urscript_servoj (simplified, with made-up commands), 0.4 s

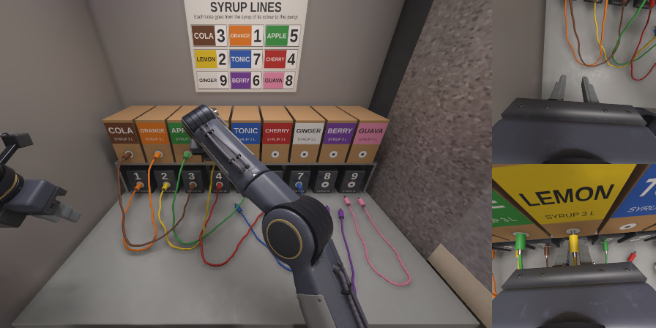R joints -42 57 4 27 -44 78 39, 636 110 197, 64 0 -77, 0 -100 1, 17. L joints -29 -21 -23 87 -28 86 -4, 341 387 217, 43 0 -90, 0 -100 0, 30. Torso joints 338. Base. Head 0 31. Camera 61 1 515, 86 0 -52, 0 -100 0
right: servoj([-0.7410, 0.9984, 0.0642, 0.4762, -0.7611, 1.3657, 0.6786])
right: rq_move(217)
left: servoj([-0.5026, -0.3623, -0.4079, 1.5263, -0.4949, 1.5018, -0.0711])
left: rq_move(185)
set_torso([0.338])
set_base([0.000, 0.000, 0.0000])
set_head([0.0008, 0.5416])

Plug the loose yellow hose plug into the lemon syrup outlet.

right: servoj([-0.7309, 1.0594, 0.0673, 0.3621, -0.7565, 1.3891, 0.6315])
right: rq_move(254)
left: servoj([-0.5030, -0.3599, -0.4117, 1.5253, -0.4932, 1.4999, -0.0733])
set_base([0.000, 0.000, 0.0001])
set_head([-0.0004, 0.5437])
